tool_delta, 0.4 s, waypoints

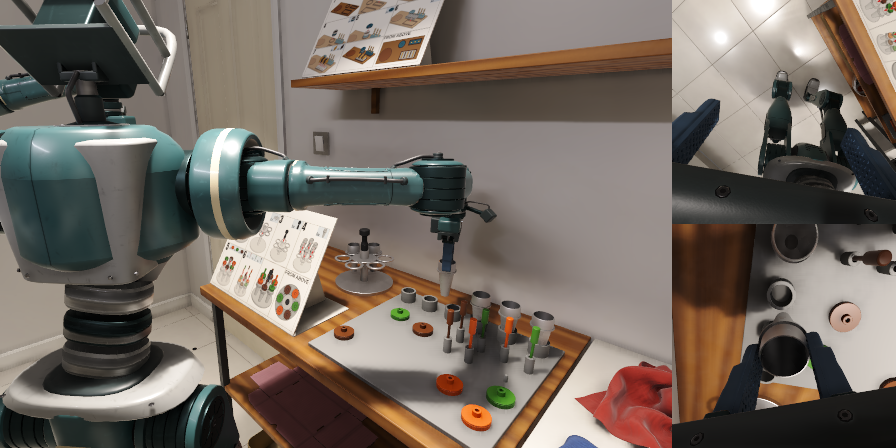R 272 354 867, 0 100 0, -37 0 -93, 40. L -528 122 908, 0 100 0, 100 0 -8, 110. Base. Camera 511, 0 28 96, 100 1 0

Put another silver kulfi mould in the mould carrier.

R351473469499501487461 L500500500
